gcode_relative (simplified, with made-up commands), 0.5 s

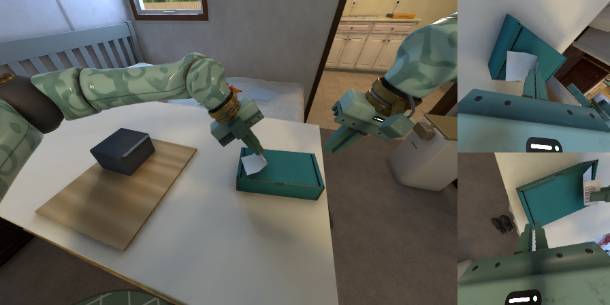R 582 -154 135, 12 27 -95, -3 96 27, 8. L 569 13 108, 9 -57 -81, 40 -73 56, 0. Base. Head 14 42. Camera 240 -2 390, 71 20 -67, 25 -97 -2

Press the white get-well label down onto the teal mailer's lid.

T1 G91 G1 X0.0 Y0.0 Z0.0 A0.0 B0.0 C0.0 S9.0
T2 G91 G1 X7.6 Y-32.4 Z19.5 A-13.6 B-14.1 C-11.6 S0.4
